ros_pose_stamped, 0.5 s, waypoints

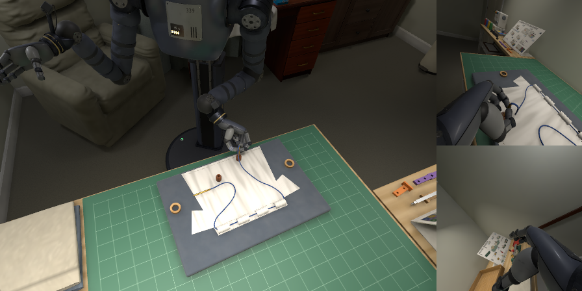R 510 -337 402, 89 41 -19, 43 -89 12, 96, tips 15 -12 123, 21 106 124, 4 106 125, -13 107 122, -28 104 102. L 363 264 73, 77 30 -56, 40 -92 6, 0, tips 17 -39 105, 19 -53 107, 6 -45 62, -10 -43 56, -22 -41 51. Base. Camera 906 328 817, -59 -16 -79, -26 97 0
right_pose: {position: {x: 0.5099, y: -0.3370, z: 0.4018}, orientation: {x: -0.741, y: -0.210, z: -0.630, w: 0.095}}
right_gripper: {position: 0.0960}
right_thumb: {thumb_x: 0.0149, thumb_y: -0.0120, thumb_z: 0.1231}
right_index: {index_x: 0.0211, index_y: 0.1056, index_z: 0.1242}
right_middle: {middle_x: 0.0039, middle_y: 0.1063, middle_z: 0.1253}
right_ring: {ring_x: -0.0125, ring_y: 0.1067, ring_z: 0.1216}
right_little: {little_x: -0.0282, little_y: 0.1044, little_z: 0.1022}
left_pose: {position: {x: 0.3629, y: 0.2639, z: 0.0725}, orientation: {x: -0.863, y: -0.194, z: -0.463, w: 0.068}}
left_gripper: {position: 0.0000}
left_thumb: {thumb_x: 0.0173, thumb_y: -0.0389, thumb_z: 0.1046}
left_index: {index_x: 0.0192, index_y: -0.0527, index_z: 0.1066}
left_middle: {middle_x: 0.0063, middle_y: -0.0451, middle_z: 0.0623}
left_ring: {ring_x: -0.0099, ring_y: -0.0433, ring_z: 0.0559}
left_little: {little_x: -0.0217, little_y: -0.0414, little_z: 0.0511}
base: {forward: 0.0000, left: 0.0000, turn_left: 0.000}

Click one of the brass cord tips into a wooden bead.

right_pose: {position: {x: 0.5111, y: -0.3370, z: 0.4011}, orientation: {x: -0.742, y: -0.210, z: -0.630, w: 0.096}}
left_pose: {position: {x: 0.3634, y: 0.2619, z: 0.0645}, orientation: {x: -0.864, y: -0.193, z: -0.461, w: 0.068}}
left_thumb: {thumb_x: 0.0205, thumb_y: -0.0566, thumb_z: 0.0944}
left_index: {index_x: 0.0229, index_y: -0.0365, index_z: 0.0956}
left_middle: {middle_x: 0.0063, middle_y: -0.0444, middle_z: 0.0632}
left_ring: {ring_x: -0.0100, ring_y: -0.0431, ring_z: 0.0562}
left_little: {little_x: -0.0213, little_y: -0.0414, little_z: 0.0512}
base: {forward: 0.0000, left: 0.0000, turn_left: -0.001}
